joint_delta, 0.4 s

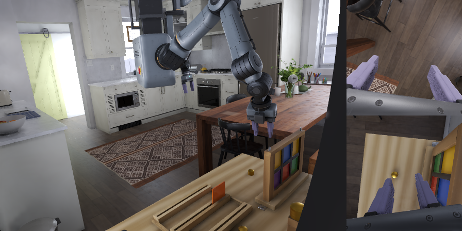R joints -35 138 -66 103 44 28 -93, 269 -624 200, 28 24 -93, 66 -75 0, 42. L joints -15 105 6 131 -65 5 -97, 347 388 219, 10 -9 -99, -79 -61 -2, 94. Torso joints 599. Base. Camera -281 -1336 520, 26 93 -26, 95 -29 -8

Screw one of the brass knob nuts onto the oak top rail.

R434486649544275411335500 L504499499500498502500500 T499 B500500500
